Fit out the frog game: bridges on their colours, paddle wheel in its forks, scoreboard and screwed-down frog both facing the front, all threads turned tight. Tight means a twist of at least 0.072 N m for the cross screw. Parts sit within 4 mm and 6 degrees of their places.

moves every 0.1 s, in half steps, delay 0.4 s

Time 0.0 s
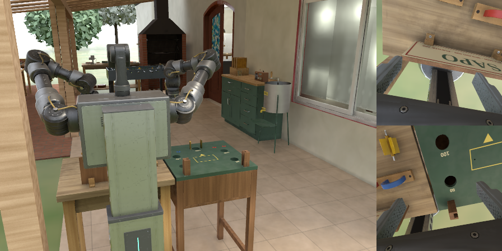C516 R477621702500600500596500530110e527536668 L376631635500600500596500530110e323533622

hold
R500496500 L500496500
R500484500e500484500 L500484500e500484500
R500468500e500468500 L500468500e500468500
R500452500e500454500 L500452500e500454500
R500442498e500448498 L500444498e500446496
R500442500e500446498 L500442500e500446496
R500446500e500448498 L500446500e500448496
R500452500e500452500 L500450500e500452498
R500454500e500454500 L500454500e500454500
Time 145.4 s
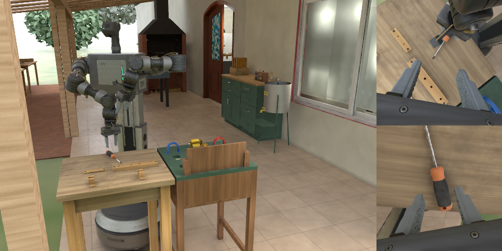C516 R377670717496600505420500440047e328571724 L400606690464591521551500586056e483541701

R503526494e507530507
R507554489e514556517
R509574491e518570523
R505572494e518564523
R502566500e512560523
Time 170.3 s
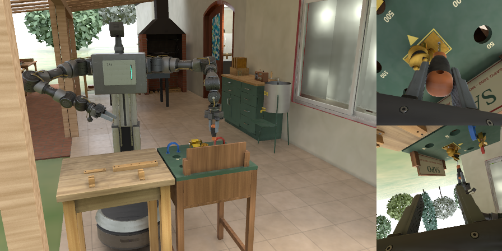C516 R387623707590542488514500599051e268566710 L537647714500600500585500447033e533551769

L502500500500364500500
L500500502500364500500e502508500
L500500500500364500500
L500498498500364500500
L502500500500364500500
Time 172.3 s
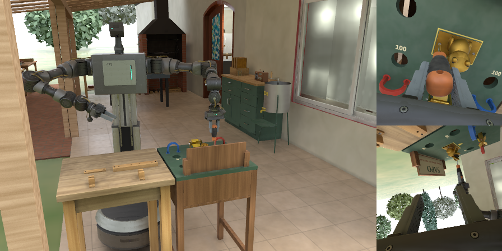C516 R387623707590542488514500599051e268566710 L538648715500600500406500466033e533557771

L502508498500634500500
L500508498500636500500
L500508498500636500500
L500508498500634500500
L500508498500636502500
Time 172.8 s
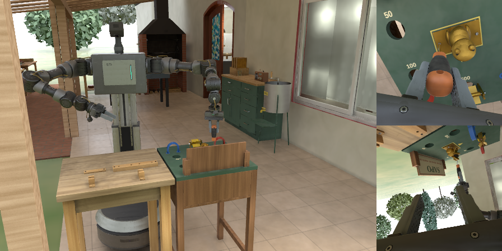C516 R387623707590542488514500599051e268566710 L537648714500600500405500531033e533556770

L500508498500636502500
L500508498498636502500
L500508500498636500500e498486500
L498508500498638500500e498482498
L498508500498638500500e498494500
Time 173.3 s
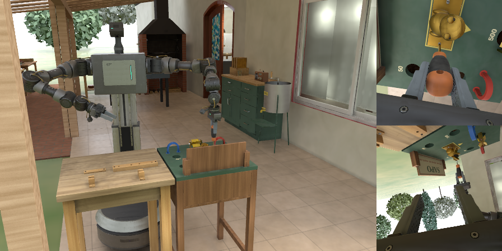C516 R387623707590542488514500599051e268566710 L537648714500600501484499599033e532554769

L500508500500636502500e500500500
L500508500500636502500e502508504
L500508500500636502500
L500508502498638502500
L500508502498636502500e503504506
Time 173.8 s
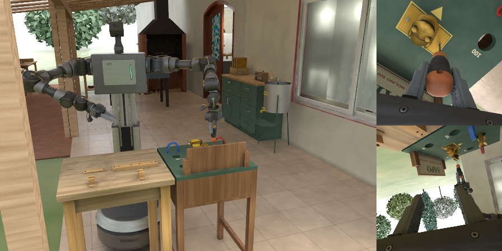C516 R387623707590542488514500599051e268566710 L537648714501600500580499559033e532550768

L500508502500636502500e505508506
L502508500500636502500e502502502
L502510500500634502500
L502510500500628502500
L500510500500586500500
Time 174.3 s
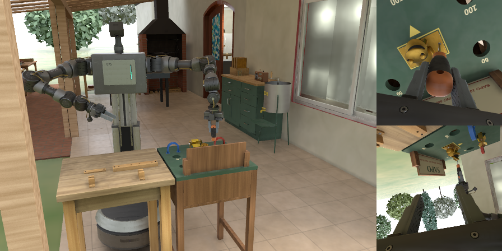C516 R387623707590542488514500599051e268566710 L537648715501600500589500455033e532550768

L502508500500540500500
hold
L502508500498504502500
hold
hold
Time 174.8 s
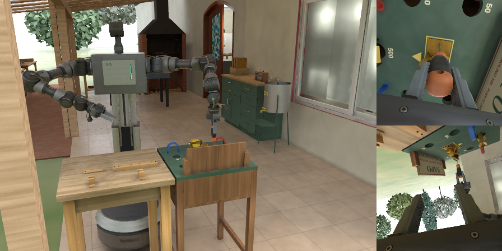C516 R387623707590542488514500599051e268566710 L537648715501600500520500402033e532549767

hold
L500500498500452500500
L500492498500402500500
L500492498500370500500
L498492500498366500500
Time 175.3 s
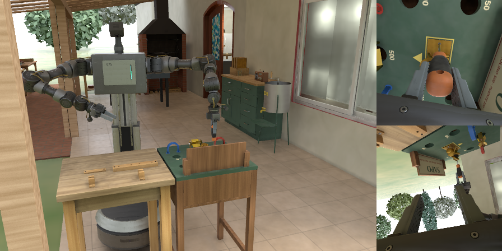C516 R387623707590542488514500599051e268566710 L537648715500600500518500402033e532549768

Re500502500 L498496502498364500500e503510506
L498498500500364500500
L500500498500364500500
L500500496500364500500
L502500498500366500500
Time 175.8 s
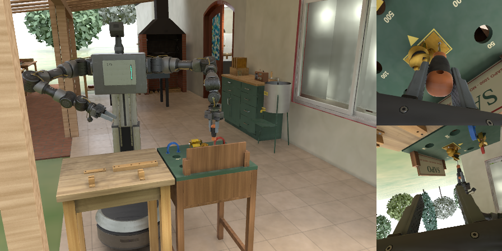C516 R387623707590542488514500599051e268566710 L537647714500600500585500447033e533551769

L502500500500366500500
L502500502500364500500e502508502
L500500500500364500500
L500498498500364500500
L502498500500366500500
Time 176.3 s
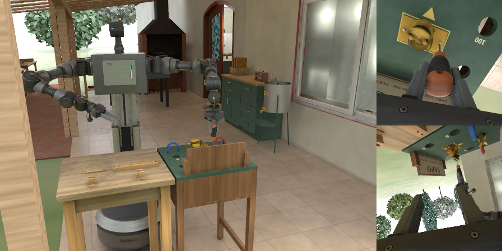C516 R387623707590542488514500599051e268566710 L537647714500600500585500552033e533554770

L502500502502364500500
L502500502500364500500e502498496
L500500500500364500500
L500500502500364500500
L498500502500364500500e500496502
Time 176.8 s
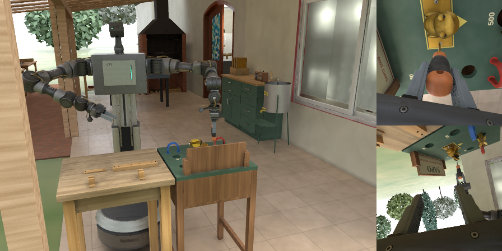C516 R387623707590542488514500599051e268566710 L537647714500600500491500600033e533557771

L500500502500364500500
L500498500500364500500e500496498
L500500502500372500500e500502502
L498504502500414500500
L498510500
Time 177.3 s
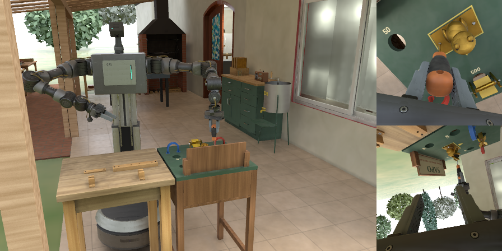C516 R387623707590542488514500599051e268566710 L538647714500600500407500536033e533558771

L500510500500498500500
L500510500500522500500
L500508500500562500500
L502508498500602500500e498488496
L502508498500628502500
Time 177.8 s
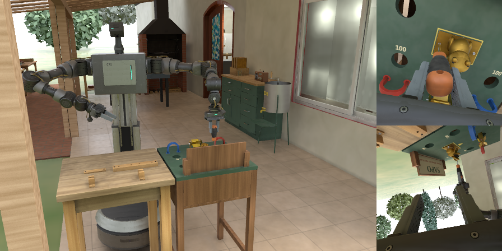C516 R387623707590542488514500599051e268566710 L537648715500600500406500466033e533558771

L502510498500634500500
L500510498500636500500
L500510498500636500500
L502510498500636502500
L502510498500636502500
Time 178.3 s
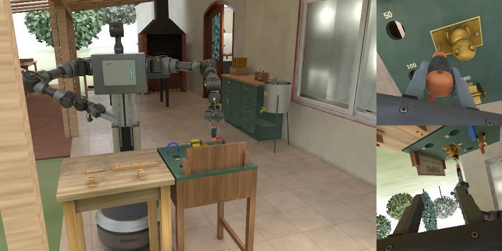C516 R387623707590542488514500599051e268566710 L538648714500600500405500531033e533556770

L500510498498638502500
L498510500498636500500e500484500
L498510500498636500500
L500510500498636502500
L500510498500636502500
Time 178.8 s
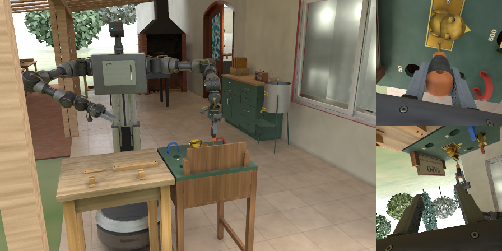C516 R387623707590542488514500599051e268566710 L537648714500600501484499599033e532554769

L500510500500636502500e500500500
L500510500500636502500e502508502
L500510502498634502500e503508508
L500510502498634502500e505504508
L500510502498634502500e505506508
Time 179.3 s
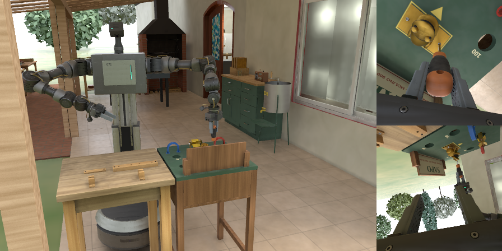C516 R387623707590542488514500599051e268566710 L537648714500600501580499559033e532550768

L500510500500636502500e504506504
L502510500500636502500
L502510500500638502500
L502510502500628502500
L500510500500588502500
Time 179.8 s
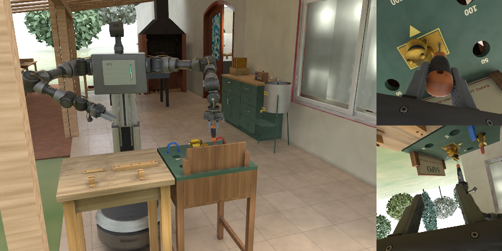C516 R387623707590542488514500599051e268566710 L537648715501600500590499457033e532551768

hold
L500510500
hold
hold
L500502500498452502500
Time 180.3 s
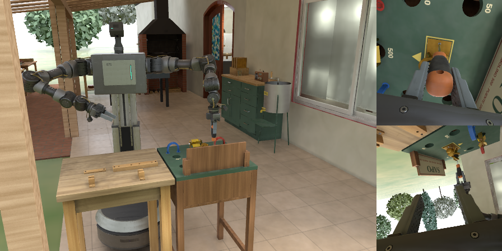C516 R387623707590542488514500599051e268566710 L537648715501600500520500402033e532549768

L500494500498404502500
L500492498498370502500
L498492498500366500500e502508504
L498496500500364500500e502510504
L498498498500366498500
L500500500500364500500
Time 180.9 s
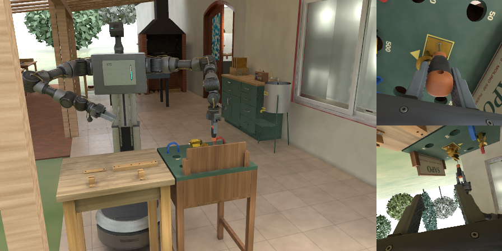C516 R387623707590542488514500599051e268566710 L537648715500600500545500411033e532550768

L502502498500366500500
L502500500500364500500e502508502
L502500500500364500500
L500498500500364500500
L500498500500364500500
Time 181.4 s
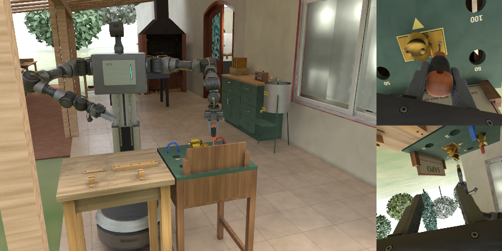C516 R387623707590542488514500599051e268566710 L537647714500600500600500500033e533553770

L502500500500364500500
L502500500500364500500
L502500500500364500500e500508502
L500500500500364500500e500498500
L500500502502366500500
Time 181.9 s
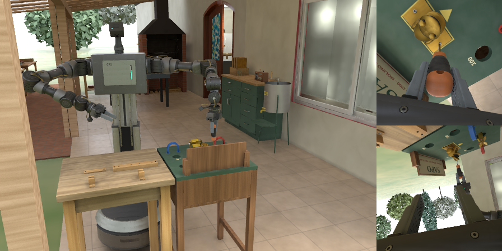C516 R387623707590542488514500599051e268566710 L537647714500600500544500590033e533556770

L498498502500366500500e502500498
L500498500500364500500e500496500
L500500502500364500500
L500500502500364500500e500504502
L500500502500372500500e500496502
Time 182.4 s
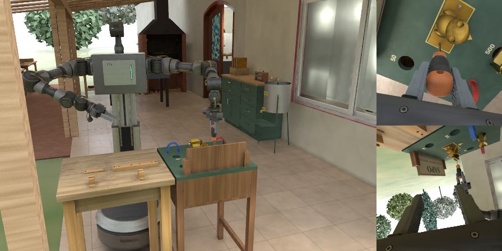C516 R387623707590542488514500599051e268566710 L538647714500600500439500579033e533558771

L500506502500412500500
L498510500
L498510500500500500500
L500510500500522500500
L502510500500562500500
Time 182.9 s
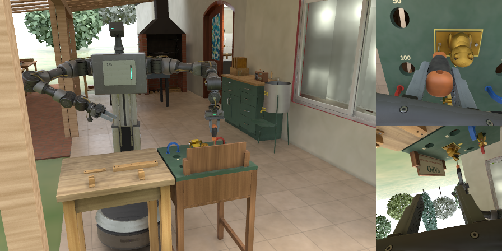C516 R387623707590542488514500599051e268566710 L538647714500600500402500482033e533558771

L502510498500602500500
L502510498500628500500e498488498
L502510498500634500500e499484494
L502510498500634500500
L502510498500636500500
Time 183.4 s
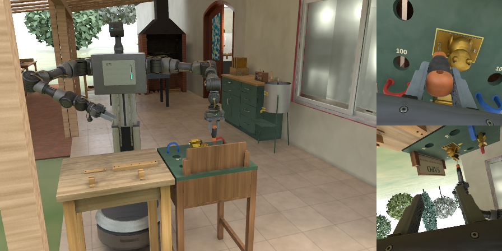C516 R387623707590542488514500599051e268566710 L537648715500600500402500480033e533557770

L502510498500638500500
L500510498500638500500
L500510498500636500500
L500510498498634502500
L500510498498636502500
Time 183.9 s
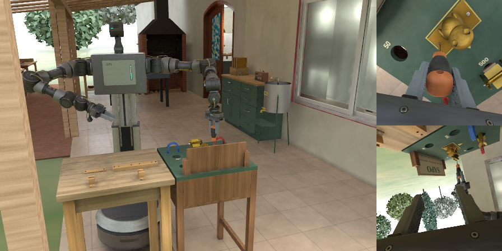C516 R387623707590542488514500599051e268566710 L537648714500600500434500575033e533554769

L500510498498636502500
L500510498498636500500
L500510500498636502500
L500510500498636502500e500506504
L500510500500636502500
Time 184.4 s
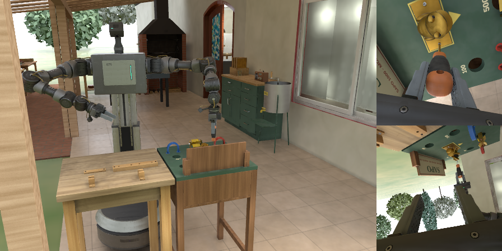C516 R387623707590542488514500599051e268566710 L537648714500600501537499593033e532552768

L500510500500634502500
L500510502498634502500e503502506
L500510502498636502500e503508508
L500510502500636502500
L502510500500636502500
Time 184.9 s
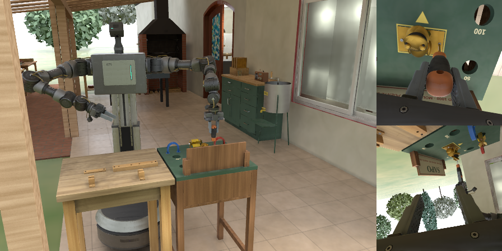C516 R387623707590542488514500599051e268566710 L537648714501600501600499508033e532551768

L502510500500628502500
L502510500500586502500
L500510500500540502500
hold
hold
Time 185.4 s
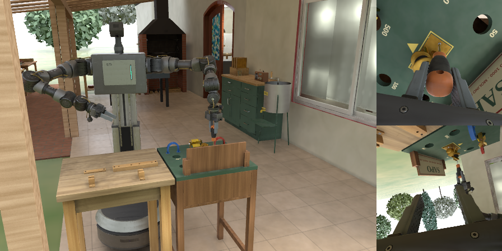C516 R387623707590542488514500599051e268566710 L537648715501600500553500415033e532550768

hold
L500502500498454502500
L500494500498404500500
L500494498498370500500
L498494498500364500500e504508504
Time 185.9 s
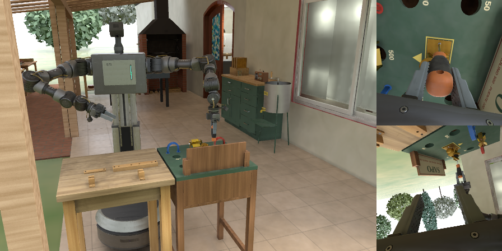C516 R387623707590542488514500599051e268566710 L537648715501600500518500402033e532549767

L498496500500364500500
L498498498500366500500
L500500498498364500500
L502500498500364500500
L502500500500366500500
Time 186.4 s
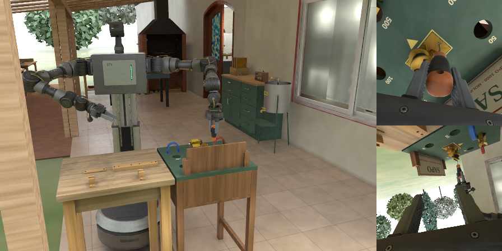C516 R387623707590542488514500599051e268566710 L537648714500600500579500438033e532551769

L502500500500366500500e502510500
L500500500500364500500
L500498500500364500500
L502500500500364500500
L502500500500364500500
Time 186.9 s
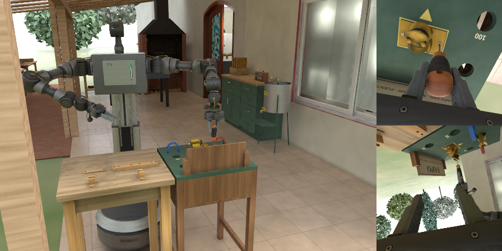C516 R387623707590542488514500599051e268566710 L537648714500600500591500542033e533555770

L502500502500364500500e502508500
L500498500500364500500e500496500
L500498502500366500500
L500500500500364500500
L500500502500366500500e500498502
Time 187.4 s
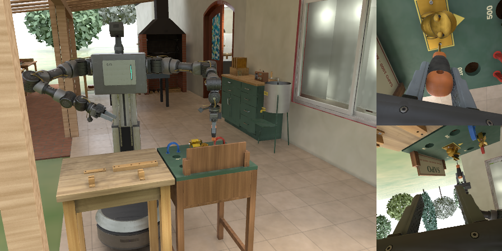C516 R387623707590542488514500599051e268566710 L537648714500600500502500600033e533558771

L500500502500364500500
L500498502500364500500
L498502502500372500500e500498500
L498504500500412500500
L498508500
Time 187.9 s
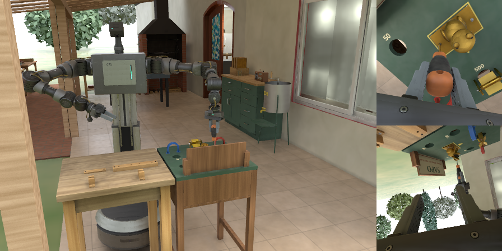C516 R387623707590542488514500599051e268566710 L538648714500600500411500546033e533558771

L500510500500498500500
L502512500500522500500
L502510500500562500500
L502510498500602500500e498492498
L502510498500628502500e498488496
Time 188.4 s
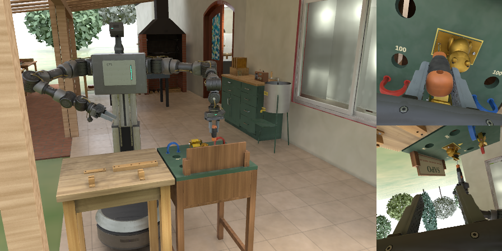C516 R387623707590542488514500599051e268566710 L537648714500600500406500466033e533558771

L502510498500636502500e499486492
L502512498500636500500e499490494
L500512498498636500500
L500512498498636500500
L500512498498636502500
